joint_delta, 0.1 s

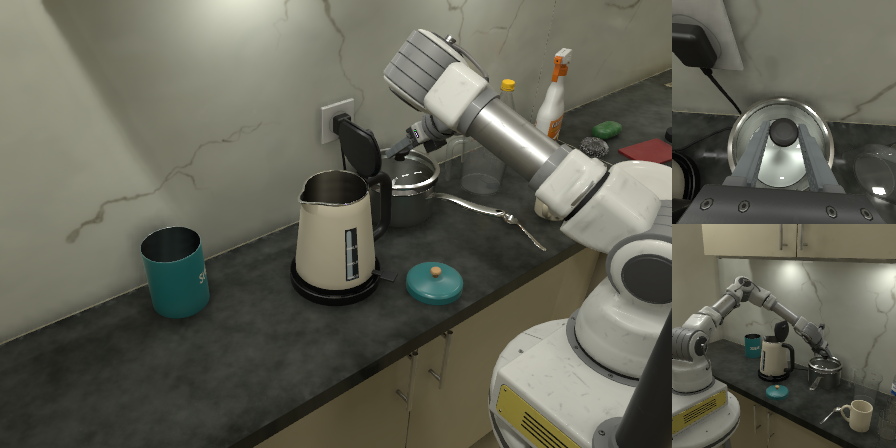R joints -20 65 -59 100 123 51 80, 661 -178 154, 71 -2 -71, -2 -100 0, 40. Torso joints 386. Camera -196 630 800, 65 -48 -59, -59 -80 0

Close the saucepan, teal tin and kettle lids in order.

R505511509496515499490490
